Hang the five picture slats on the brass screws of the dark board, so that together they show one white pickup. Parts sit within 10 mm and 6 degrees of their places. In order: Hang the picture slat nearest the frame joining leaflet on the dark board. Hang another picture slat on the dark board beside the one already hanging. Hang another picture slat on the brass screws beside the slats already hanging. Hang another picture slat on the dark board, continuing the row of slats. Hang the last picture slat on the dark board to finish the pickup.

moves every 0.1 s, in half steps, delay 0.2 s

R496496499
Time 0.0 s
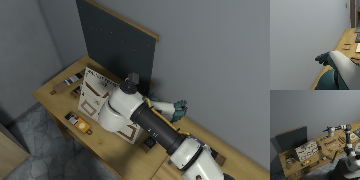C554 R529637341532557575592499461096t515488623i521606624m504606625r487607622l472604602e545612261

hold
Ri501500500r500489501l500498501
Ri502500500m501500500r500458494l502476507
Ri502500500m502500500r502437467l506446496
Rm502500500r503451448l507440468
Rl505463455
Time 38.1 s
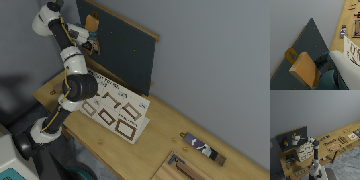C554 R450650446527552581585527454051t516514625i523580625m507580626r490543556l478542551e453641356

hold
hold
hold
R495522513499504496500t502521496m499485495
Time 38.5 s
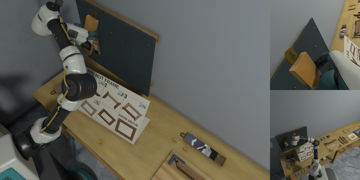C554 R449650447527552581585527454051t516514625i523580625m507580626r490543556l478542551e453641356

R491548533499508494500
R486578548497512488500
R485590552497514486500
R489600552496516480500
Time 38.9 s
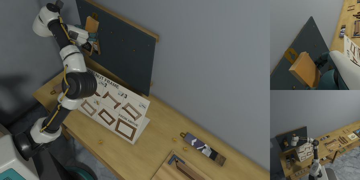C554 R449653448529552580584526453051t516514625i523580625m506579625r490543556l478542551e452642360

R492602547495518479500
R498602539495518477500
R505594534497514478500
R512580526496510480500t499521496
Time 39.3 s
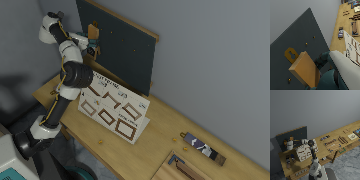C554 R447675461545549574581513442051t517514625i523580625m506579625r490543556l478542551e445645374

R512560518497508484500
R508530507
hold
hold
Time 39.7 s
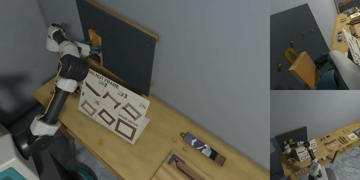C554 R450692467558544569576500436051t516514624i523580625m506579625r490543556l478542551e439650386

hold
hold
R502496520496498499500
R507494539494498499500
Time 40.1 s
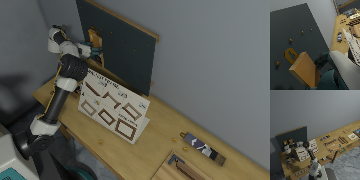C554 R450694467559543568576499435051t516514624i523580625m506579625r490543556l478542551e439651387

R511494541496498499500
R512494528
R514494517
R515494511
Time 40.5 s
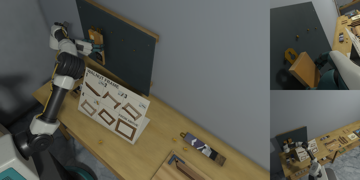C554 R451694473558545567577497436051t516514624i523580625m506579625r490543556l478542551e435651390

R512496510
R510496510
hold
R502496500
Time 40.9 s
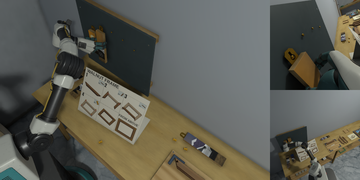C554 R454693477558545568577497436051t516514624i523580625m506579625r490543556l478542551e434652392

hold
hold
R499496494
R500496492
R501500494
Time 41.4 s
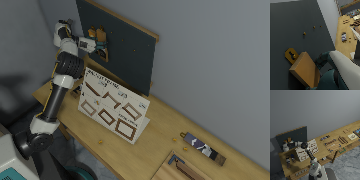C554 R455694478558545568577497436051t516514624i523580625m506579625r490543556l478542551e434653392

R501504494
R499508496
R499510496t499521496m501486496
R497510497
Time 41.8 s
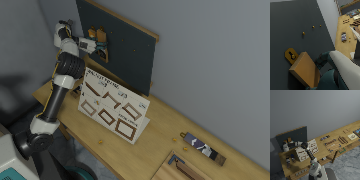C554 R455694478558545568577497436051t516514624i523580625m506579625r490543556l478542551e435653392

R499508496
hold
hold
hold
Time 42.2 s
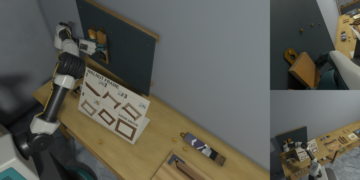C554 R455697478558545568577497436051t516514624i523580625m507579625r490543556l478542551e435654393

Rt499511499i500497500m500492499
Rt499500500i499500500m500499500
Rt500498500i500502500m500502500
Rt500496500i500504500m500504500
Rt500495500i500506500m500505500r500499502l500499501
Ri500503500r500497503l501498505
R499496496t499498500m499502500r500499505l500499504
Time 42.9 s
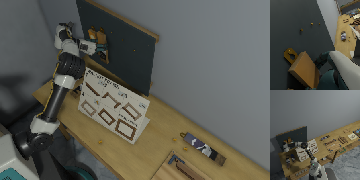C554 R455697478558545568577497436055t516511624i523582625m507581625r490543556l478542551e435654393

Rt499500500r500499503l501498504
R492496490r500500502l500499504
R480496476r500500502l501499504
R462492457498496498500r500500502
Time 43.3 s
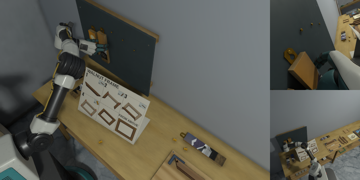C554 R455698478558545568577497436063t515507624i523586625m506585625r490541561l478540555e435654393

R440484442491490498500r500500502
R428478444481480496500r500500502
R425474459470468492500r500500502
R432478480463458490500r500500502
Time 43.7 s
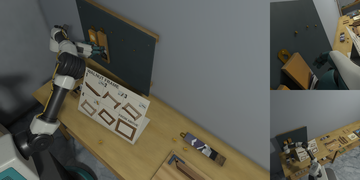C554 R448697471556546568579495439063t515508624i523586625m506585625r490541563l479539559e435651390

R441488492458452487500
R451500499458452487500r500499501
R454510504460452486500
R457518509462452484500
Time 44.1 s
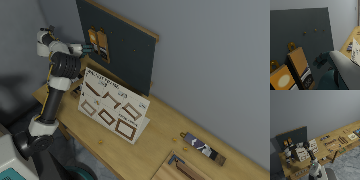C554 R434694466542560569591477465063t515508624i523586625m506585625r490541565l479539559e434644383

R458524513461452482500
R458530515463452481500
R461536517463452481500
R463540516465450481500
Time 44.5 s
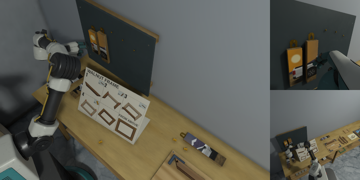C554 R424698467527574561592462505063t515508624i523586625m506585625r490540566l479539559e434642381

R465540516467450481500
R462544514469450478500
R462546512469450478500
R463548508471450478500
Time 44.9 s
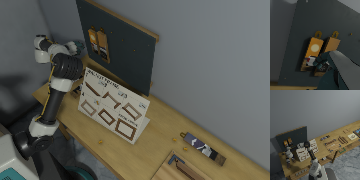C554 R417706471520584550581457540063t515508624i523586625m506585625r490540566l479539559e436644382

R464548506473448477500
R464550504474446475500
R466550501474448475500
R465552498476446475500
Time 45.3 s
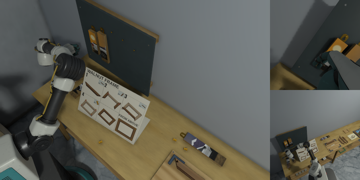C554 R410717473518591538554458573063t515508624i523586625m506585625r490540566l479539559e437647385

R466550493478446474500
R466550487480446474500
R466550483482446473500
R464552477482446475500
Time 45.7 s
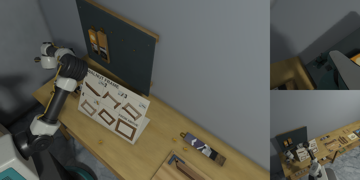C554 R403728473523593529515467593063t515508624i523586625m506585625r490540566l479539559e439651388

R463548473484444475500
R462546467484444475500
R463544463487446476500
R467538462487450480500
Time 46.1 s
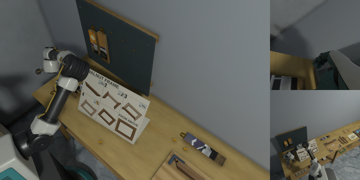C554 R396739470529592526474481595063t515508624i523586625m506585625r490540566l479539559e440655390

R471528463490458484500
R480516474494472489500
R491506486
R497500495
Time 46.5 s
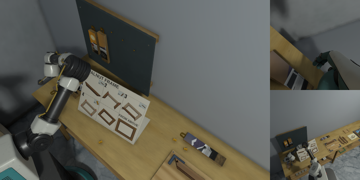C554 R389748462534589530437498578063t515508624i523586625m506585625r490540566l479539559e440657392

hold
hold
R497524497500502500500t500494500i500506500m500506500
R495552497502504500500i500507500m500507500
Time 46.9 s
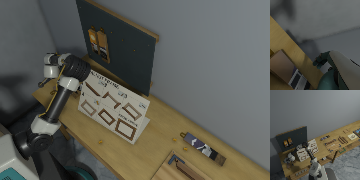C554 R388750461534589531433500574063t515508624i523586625m506585625r490540566l479539559e440657392

R495572497t500495500
R495574497
R497566497
R497552497
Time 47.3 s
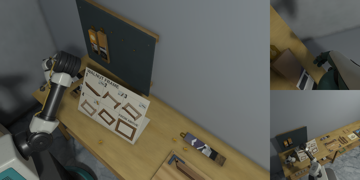C554 R387758461535589531434500575075t515502625i523592625m506592625r490540566l479539559e430656397

R499536496
R499522496
R499510496
hold
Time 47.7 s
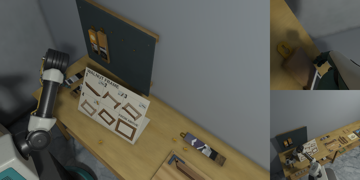C554 R387771461535589531434500575076t515501624i523592625m506592625r490540566l479539559e417658403

hold
Rt500505500i501493501m500494500
Rt500511500i501487500m500488500
Rt500511500m500488500
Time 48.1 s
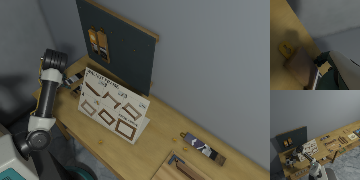C554 R387772461535588531434499575076t515502624i522592625m506592625r490540566l479539559e415658403

Rt500511500i501488500m500489500
Rt500498500i501495500m500495500
Ri501495501m500500499
Ri501495500m500501499
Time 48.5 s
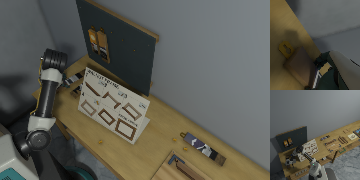C554 R387772461534588532434499575055t515512625i523583625m506580626r490540566l479539559e415658403

Rm500501500
hold
Ri501495500
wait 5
Rt500504500i500498500m500498500
Rt501512500i500494500m500494499r500501498l500501498
Rt501520498i500490499m500490498r500500497l501500497
R501498496t501519498i500489499r500500497l501500497
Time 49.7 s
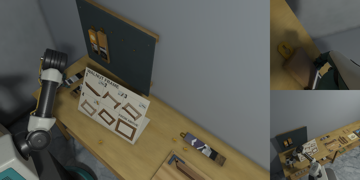C554 R387772461534588532434498575058t515508625i523581625m506580625r490540566l479539559e415658403

R503482495498502498500t501519497i500488499m500487497r500500497l501500497
R501458496t501519497m500486497r500500497
R492422500502504508500r500500497l500500498
R482396502504508518500t500521497m499488497r500500497l500500498
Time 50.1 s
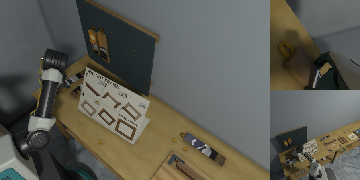C554 R387771461535589531435499576051t515513625i523579625m507579625r490540562l479539556e416658403

R469384507507516533500
R461384511508524547500
R462386514510530555500r499501498l500501499
R469382519510532557500
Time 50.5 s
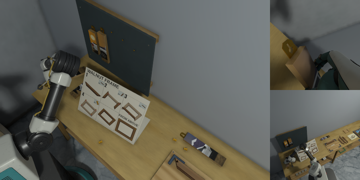C554 R384753462526591531440490579051t515512625i523578625m506577626r491540559l479539553e431654394

R482382520510536555500
R492384520508538554500m500489497r500501499l500501499
R502386520507538550500
R509388521505540550500
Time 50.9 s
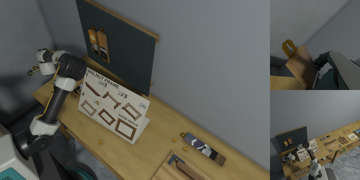C554 R376730466496594535468466588051t515512625i523577625m506577626r490541557l479540552e439649386

R519392522505542550500r500502499l500501499
R525396521505544550500
R535402521504544548500
R541408520504544546500
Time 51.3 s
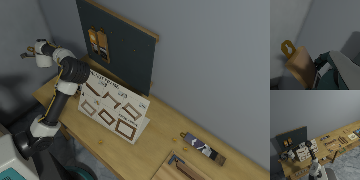C554 R377708471475587542508459591051t515512625i523577626m507577626r490542556l478541551e443646379

R547414518504546544500
R551418516504548544500
R556426512501548543500
R560434511501548543500
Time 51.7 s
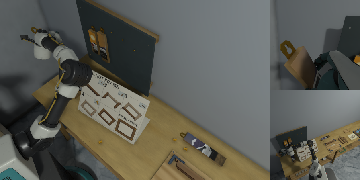C554 R385690476462575554548466581051t515512625i523577626m507577626r490543556l478542550e445644374

R566444510501550541500
R563454509502548536500
R554464504500542529500
R543476501500534520500
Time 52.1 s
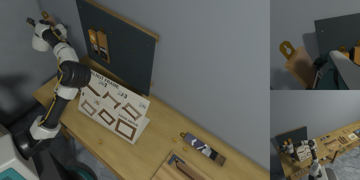C554 R397676480462563568580485558051t514512625i523577626m507577626r490543556l478542550e445642371

R524486499501520512500
Rt502522497
hold
R499496496
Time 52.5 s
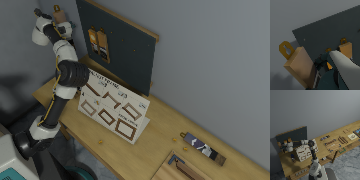C554 R407671481470557576593499537051t514512625i523577626m507577626r490543556l478542550e444641371

hold
B496502500
B485507500
B470513501
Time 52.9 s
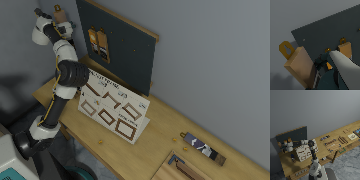C554 R407671481470557576593499537051t514512625i523577626m507577626r490543556l478542550e444641371

B460517501
B457518501
B463516500
Rt503522497 B477510500
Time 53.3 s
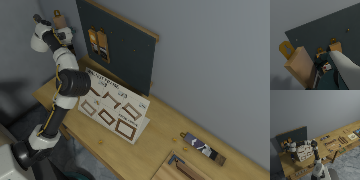C554 R409671467470557576593499537051t515512625i523577626m507577626r490543556l478542550e447641359

hold
hold
hold
hold
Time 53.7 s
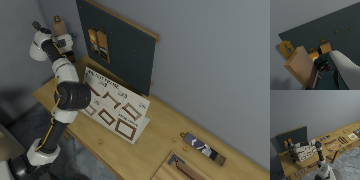C554 R412671458470557576593499537051t516512625i523577626m507577625r490543556l478542550e448641348

hold
hold
hold
hold
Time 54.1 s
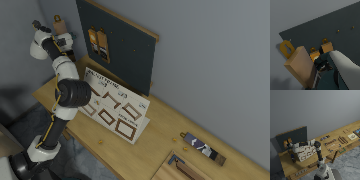C554 R411671459470557576593499537051t516512625i523577626m507577625r490543556l478542550e448641349

hold
hold
hold
R529498502502516500500
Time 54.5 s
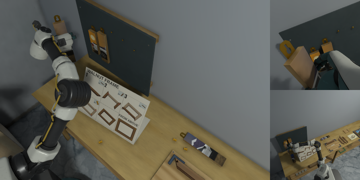C554 R411672459470557576593499537051t516512625i523577626m507577625r490543556l478542550e448641349

R559502509504532499500
R584510510506548499500
R593514506506556499500
R593524496506560499500
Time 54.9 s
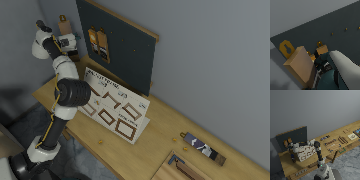C554 R419672461481556581597499524051t516512625i523577626m507577625r490543556l478542550e448642350

R591534486504562501500
R589546478505562503500
R587554479502560502500
R587558479502560500500
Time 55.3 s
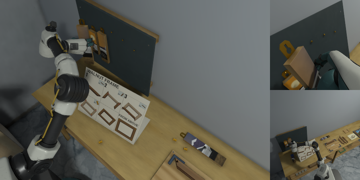C554 R437677461511553584599498488051t516512625i523577626m507577625r490543556l478542550e445644356

R586556481502558498500
R574544482503548495500t500522496
R558530485505536495500
R534512488503520497500
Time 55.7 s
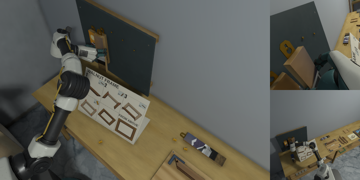C554 R458690457547552572584499446051t516512625i523577626m507577625r490543556l478542550e444651364

hold
R501496494500502500500
R497496497
hold
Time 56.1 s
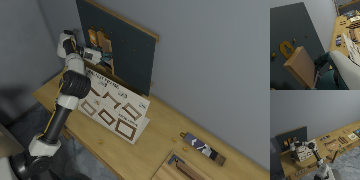C554 R465694455556550566577499436051t515512624i523577626m507577625r490543556l478542550e443654368

hold
Rt502522497
R502494500
R511492520497504503500
R521492538493508506500
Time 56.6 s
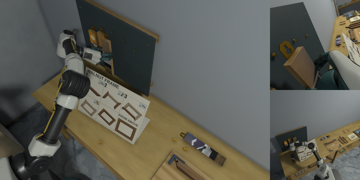C554 R464694455556550566577499436051t515512624i523577626m507577625r490543556l478542550e443654368

R521492540
R519494529
R516492517
R515492511
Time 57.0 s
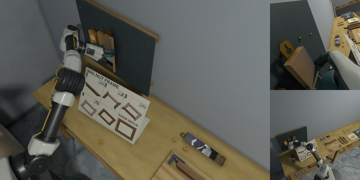C554 R468693462558553562574498433051t515512624i523577626m507577625r490543556l478542550e436656373

R507494505
R502496500
hold
hold
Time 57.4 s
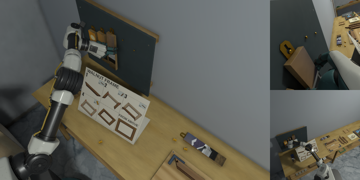C554 R471693465557553562574499433051t515512624i523577626m507577625r490543556l478542550e435657375

hold
hold
hold
R501496496
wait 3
R497496495t503522497m499489497
hold
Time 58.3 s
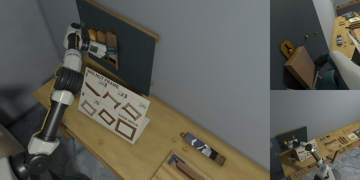C554 R471693465557553562574498433051t515512624i523577626m507577625r490543556l478542550e435658375

R497500495
R497504495
R499510496
R499512496
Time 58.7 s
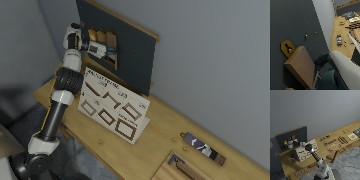C554 R470694465557553562574498433051t516512624i523578626m506577625r490543556l478542550e435658375

R499510496
R499508496
hold
hold
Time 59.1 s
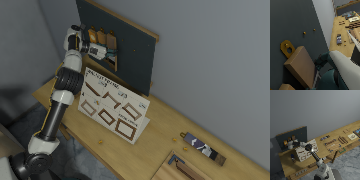C554 R470697465557553562574498433051t516512624i523578626m506577625r490543556l478542550e435658376

Rt500522497
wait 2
Rt500511499i500495499m500495499
Rt501500500i500499500m500499500
Rt500498500i500502500m500502500
Rt500496500i500504500m500504500
Rt499495500i500508500m500508500r500499502l500499501
Rt499497500r500497503l501498505
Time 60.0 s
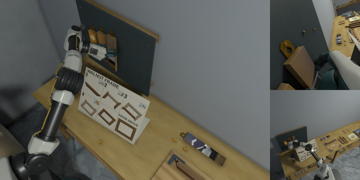C554 R470697465557553562574498433054t516509624i523578626m506578625r490543556l478542550e435659376

Rt499501500i500503500r500499505l500499504
Rm500501500r500499503l501498504
R494496489r500500502l501499504
R482496475r500500502l501499504
